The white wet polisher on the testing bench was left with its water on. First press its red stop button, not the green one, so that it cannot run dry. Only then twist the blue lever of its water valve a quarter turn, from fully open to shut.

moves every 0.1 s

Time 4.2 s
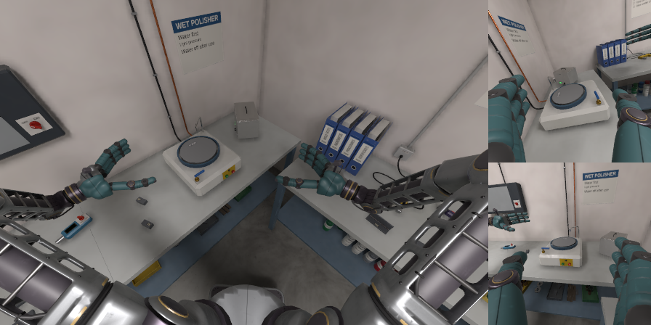C548 R557673398421507561562505578201t500381732i537616735m500616735r463616735e621565298 L368673404570506571567528431202t500620732i537383734m500383734r463383734e354581290

R501499499 L501498499
Rt500512505i500494503m500494503r500494503
Rt500550516i500470511m500470511r500470511
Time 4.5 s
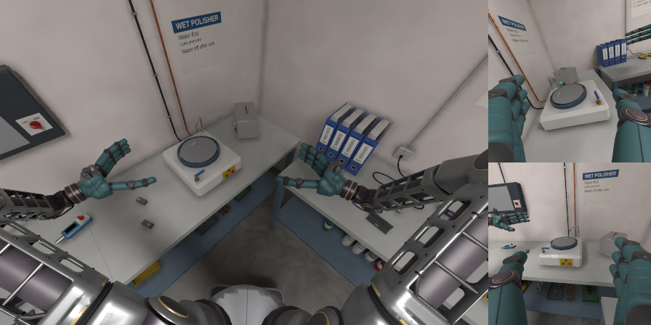C548 R557673398421507561562505578201t500382733i537616735m500616735r463616735e621565298 L368673404570506571567528431202t500620732i537383734m500383734r463383734e354581290

Rt500603513i500435516m500435516r500435516
R501498498t500642490i500421512m500421512r500421512
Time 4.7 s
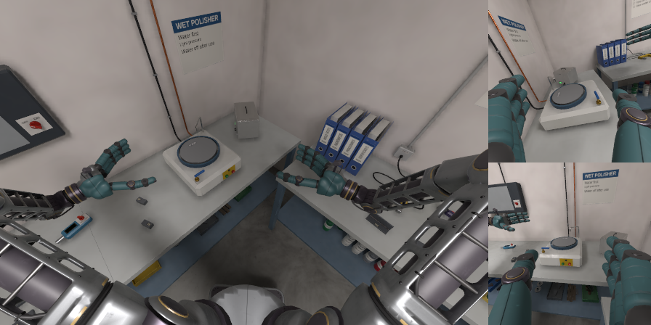C548 R557673398421507561562505579138t500422746i537589745m500589745r463589745e621565298 L368673404570506571567528431202t500620732i537383734m500383734r463383734e353581290

Rt500640462i500429504m500429504r500429504
Ri500458499m500458499r500458499
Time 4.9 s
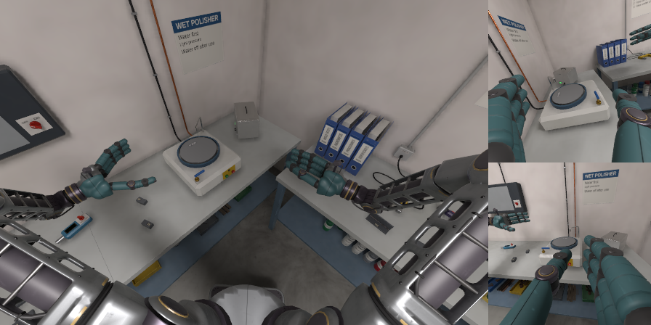C548 R557673398421507561562505578000t500513738i537538751m500538751r463538751e621565298 L368673404570506571567528431202t500620732i537383734m500383734r463383734e353581290

Rt500540478i500488499m500494500r500488499
Rt500517489i500498499m500480497r500498499
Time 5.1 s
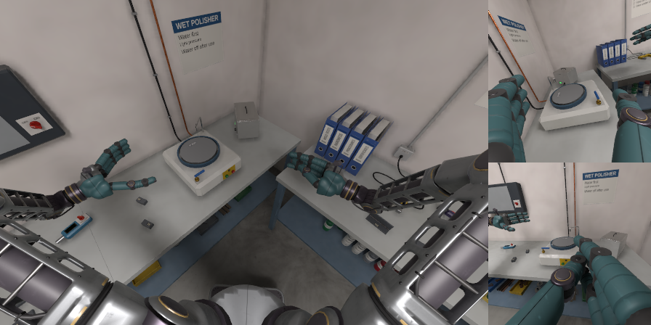C548 R557673398421507561562505578000t500531730i537522750m500550752r463522750e621565298 L368673404570506571567528431202t500620732i537383734m500383734r463383734e354581290

Rt500509492i500492487m500462485r500492487 L501498498
Rt500486499i500488460m500460458r500488460
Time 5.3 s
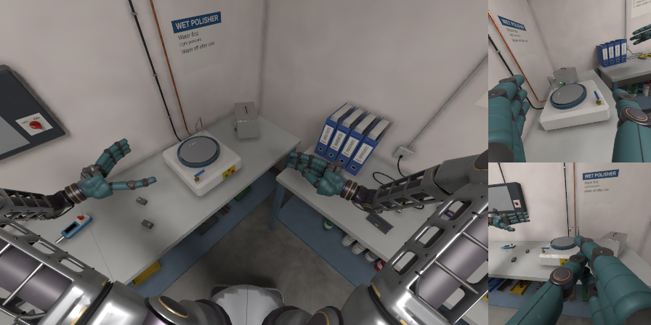C548 R557673398421507561562505578000t500530731i537519747m500547751r463519747e621565298 L368673404570506571567528431202t500620732i537383734m500383734r463383734e353581290

Rt500472501i500497433m500471430r500497433
Rt500470503i500507440m500471434r500507440
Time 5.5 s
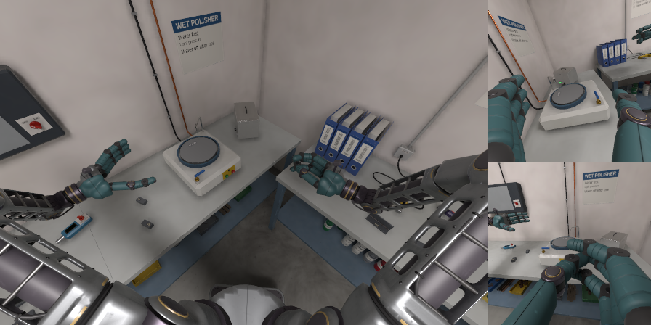C548 R557673398421507561562505578000t500531721i537506710m500548732r463506710e621565298 L368673404570506571567528431202t500620732i537383734m500383734r463383734e354581290

Rt500473508i500506466m500472447r500506466
Rt500491501i500507494m500488475r500507494
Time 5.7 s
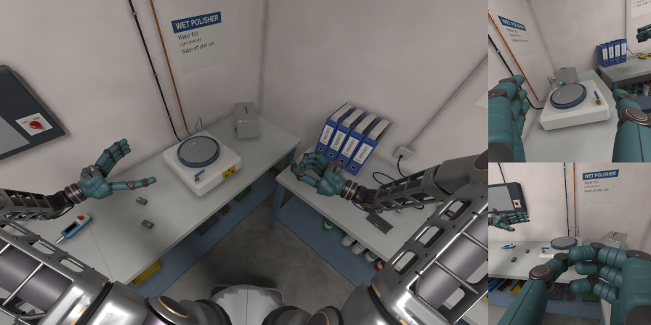C548 R557673398421507561562505578000t500506729i537513677m500520684r463513677e621565298 L368673404570506571567528431202t500620732i537383734m500383734r463383734e353581290

Rt500491501i500504496m500502494r500504496
Rt500493502m500500494 Lt500499500i500501500m500501500r500501500
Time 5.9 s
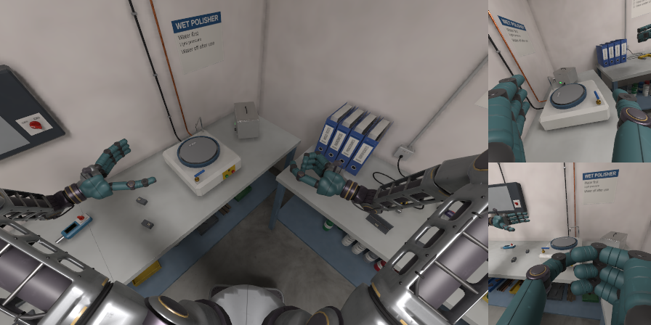C548 R557673398421507561562505578000t500504728i537516677m500521680r463516677e621565298 L368673404570506571567528431202t500620732i537383734m500383734r463383734e353581290

R498503501500499498500t500494503 L507499500498499502500t500494500i500506500m500506500r500506500
R491511504500499496500m500498496 L515501501495497504500t500488500i500512500m500512500r500512500
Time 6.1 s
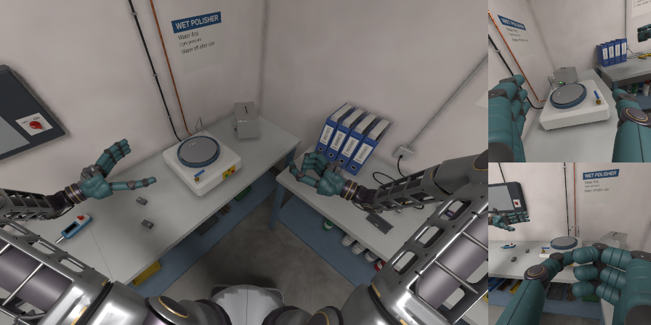C548 R557674399421508561561504579000t500499730i537517673m500520675r463517673e621565298 L369674404570508571567528431202t500618732i537385735m500385735r463385735e354580290

R484519509500498493500 L525502502491496508500t500489500i500512500m500512500r500512500
R479526512500498490500t500500501 L531504502488495511500t500490500i500511500m500511500r500511500
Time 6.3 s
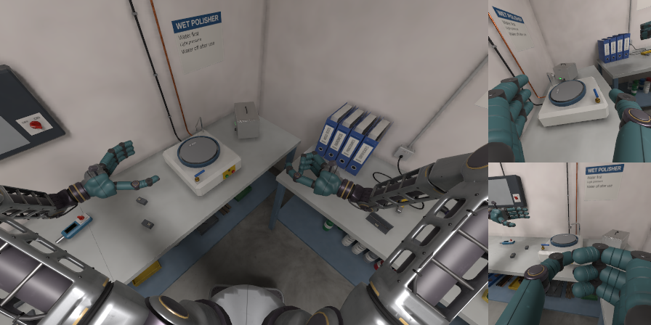C548 R553678401421511560560501580000t500498731i537517673m500519674r463517673e620567301 L374675405567515573568527432186t500609732i537395735m500395735r463395735e358573289

R477529513500497489500t500501501 L535505503486494512500t500493500i500511500m500511500r500511500
R476530512499497488500m500499499 L535506503486494513500t500494500i500511500m500511500r500511500
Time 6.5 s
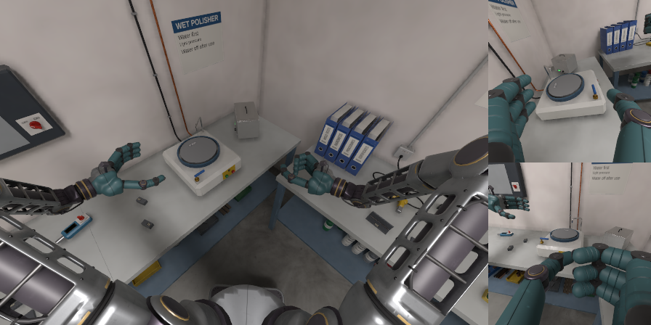C548 R548685404420517558558496581000t500498732i537517673m500519674r463517673e618569305 L381677406561527574570526433175t500604732i537401735m500401735r463401735e365564287

R475529513499498487500t500502500 L534506503486495514500t500494500i500511500m500511500r500511500
R474528513500498487500t500501500m500499499 L534506503487495514500t500493500i500511500m500511500r500511500
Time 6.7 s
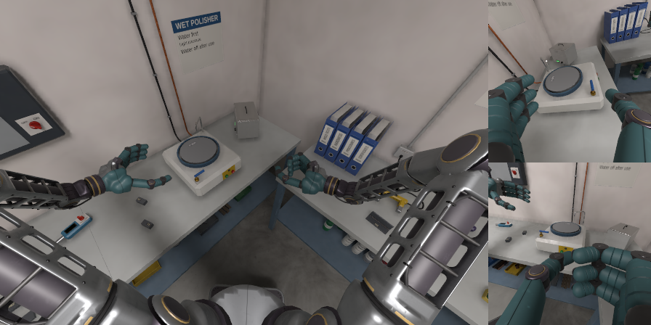C548 R542692407420524556556492583000t500499732i537517673m500519673r463517673e615570309 L388680407555539574570526434165t500601733i537408735m500408735r463408735e372556285

R474529513500498487500 L534506503487495515500t500492500i500511500m500511500r500511500
R475529514500498487500 L535506504487495515500t500491499i500511500m500511500r500511500
